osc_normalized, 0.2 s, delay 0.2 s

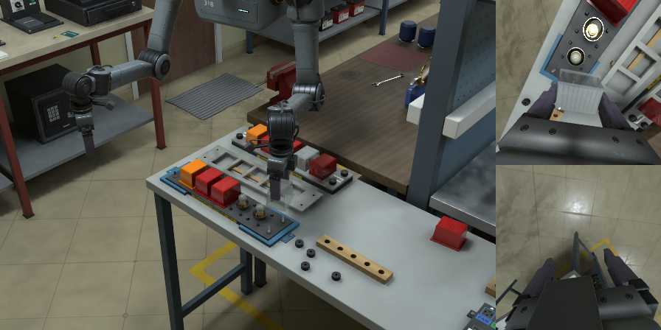R 540 -246 147, 0 0 -100, -63 -78 0, 94. L 411 385 132, -1 0 -100, -98 -20 1, 74. Base. Camera 1625 1054 1154, -70 -45 -56, -53 85 -1

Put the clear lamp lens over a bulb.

[0.000, 0.000, 0.000, 0.000, 0.000, 0.000, -1.00, 0.031, -0.262, 0.005, -0.009, -0.002, -0.208, -0.53, 0.000, 0.000, 0.000]
